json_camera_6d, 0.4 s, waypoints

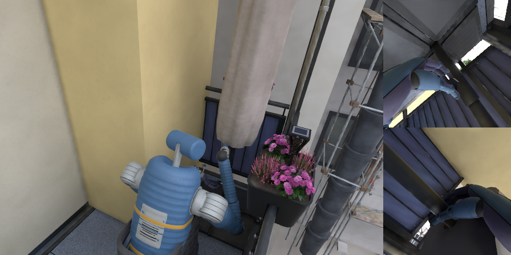R 340 119 1954, 83 -28 49, -56 -42 71, 42, tips 24 10 146, 26 67 143, 6 67 142, -10 68 137. L 239 492 2221, 89 8 -45, -13 -90 -42, 36, tips 13 -16 145, 24 -67 141, 5 -67 141, -10 -67 138. Camera 1863, 6 -85 -52
{"right": {"position": [0.340, 0.119, 1.954], "rotation": [-0.012, 0.864, 0.503, -0.564, -0.421, 0.710], "gripper": 0.042, "thumb": [0.024, 0.010, 0.146], "index": [0.026, 0.067, 0.143], "middle": [0.006, 0.067, 0.142], "ring": [-0.010, 0.068, 0.137]}, "left": {"position": [0.239, 0.492, 2.221], "rotation": [0.438, -0.434, 0.788, -0.132, -0.897, -0.421], "gripper": 0.036, "thumb": [0.013, -0.016, 0.145], "index": [0.024, -0.067, 0.141], "middle": [0.005, -0.067, 0.141], "ring": [-0.010, -0.067, 0.138]}}

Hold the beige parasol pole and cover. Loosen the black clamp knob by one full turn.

{"right": {"position": [0.341, 0.101, 1.944], "rotation": [-0.057, 0.853, 0.519, -0.557, -0.459, 0.693], "gripper": 0.027, "thumb": [0.017, 0.046, 0.144], "index": [0.021, 0.046, 0.135], "middle": [0.005, 0.054, 0.137], "ring": [-0.010, 0.063, 0.136]}, "left": {"position": [0.238, 0.496, 2.221], "rotation": [0.344, 0.077, 0.936, 0.096, -0.994, 0.046], "gripper": 0.021, "thumb": [0.024, -0.059, 0.141], "index": [0.021, -0.053, 0.137], "middle": [0.006, -0.061, 0.139], "ring": [-0.010, -0.067, 0.138]}}
